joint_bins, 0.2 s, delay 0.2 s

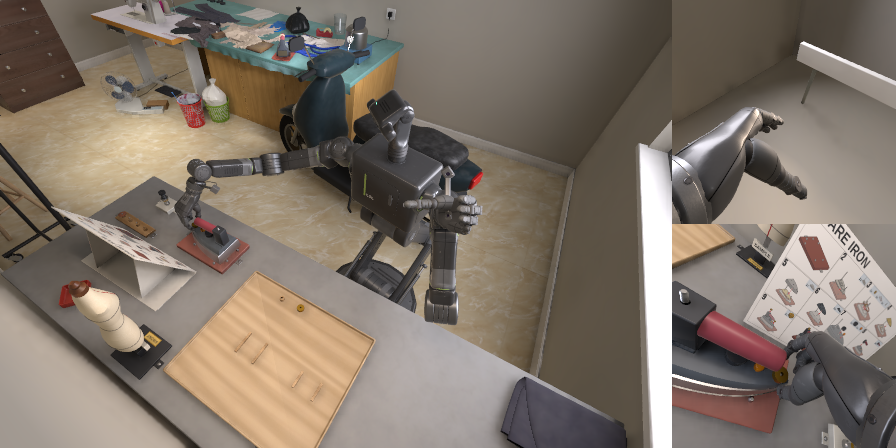R joints 54 54 -18 67 62 -76 -15, 576 -520 104, -2 1 -100, 99 11 -2, 14, tips 4 26 124, 25 66 125, 7 45 70, -10 42 62, -21 41 56. L joints 70 31 0 131 -3 -64 91, 412 309 663, 84 -32 44, 0 -81 -59, 96, tips 15 12 123, 21 -106 124, 4 -106 125, -13 -107 122, -28 -104 102. Torso joints 246. Base. Camera 871 462 1088, -51 -44 -74, -67 74 3

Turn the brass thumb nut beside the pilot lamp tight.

128 128 128 128 128 128 128 0 135 136 127 123 119 126 128 128 128 128 128 128 128 128 128 128 128 128 128 128 128 128 255 128 128 128 128 128 128 128 128 128 128 128 128 128 128 128 128 128 128 128
